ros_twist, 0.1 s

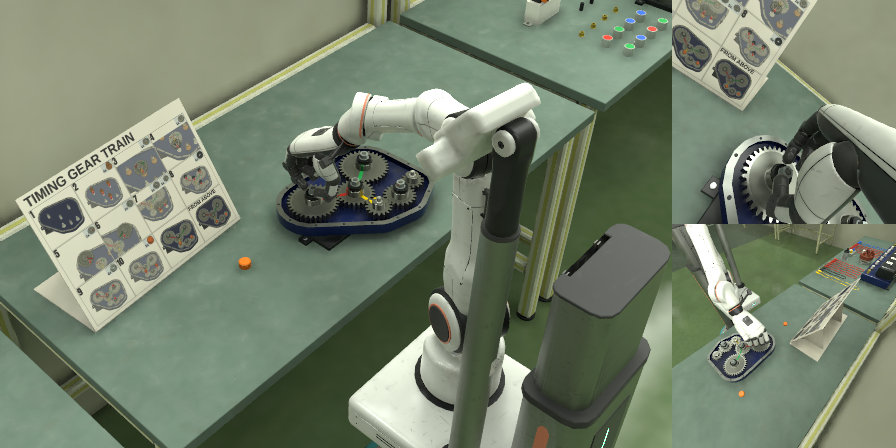R 568 -125 65, 1 0 -100, 100 4 1, 8, tips 26 46 154, 25 89 157, 9 61 105, -14 57 93, -30 55 84. Base. Camera -486 934 1322, 50 -54 -67, -73 -68 0

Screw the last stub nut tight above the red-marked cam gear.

twist: {linear: {x: 0.004, y: -0.004, z: -0.001}, angular: {x: 0.00, y: 0.00, z: 0.00}}
gripper: {position: 0.009}
thumb: {thumb_x: 0.000, thumb_y: 0.000, thumb_z: 0.000}
index: {index_x: 0.004, index_y: 0.011, index_z: 0.000}
middle: {middle_x: 0.000, middle_y: 0.000, middle_z: 0.000}
ring: {ring_x: 0.000, ring_y: 0.000, ring_z: 0.000}
little: {little_x: 0.000, little_y: 0.000, little_z: 0.000}
cmd_vel: {linear: {x: 0.003, y: 0.001}, angular: {z: 0.01}}
